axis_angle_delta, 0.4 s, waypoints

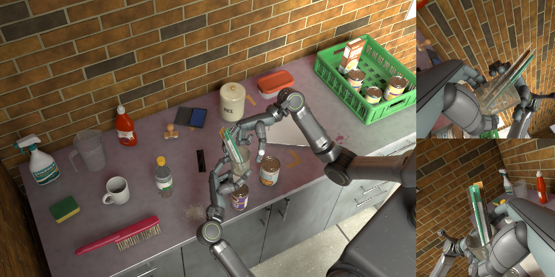R 593 -8 310, -43 75 -50, 87 50 0, 87, tips 18 3 148, 28 108 149, 8 108 149, -12 49 75, -26 47 70. L 588 3 260, -17 -95 26, -98 18 0, 60, tips 19 -21 148, 28 -106 151, 7 -92 149, -12 -51 67, -26 -50 60. Camera 52 666 1492, 45 -43 -79, -70 -72 -1

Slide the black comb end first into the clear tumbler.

right position: 3.3 -5.9 4.0; rotation: -0.42 -0.18 -0.89 0.1; gripper: 8.7; thumb: 0.0 0.0 0.0; index: 0.0 0.0 0.0; middle: 0.0 0.0 0.0; ring: 0.0 -0.1 0.4; little: 0.1 0.0 0.1
left position: 0.0 -0.1 0.0; rotation: 0.67 -0.70 -0.25 0.2; gripper: 4.5; thumb: -0.1 -1.8 -0.3; index: 0.0 0.0 0.0; middle: 0.0 1.6 -0.4; ring: 0.0 0.0 0.0; little: 0.0 0.0 0.0
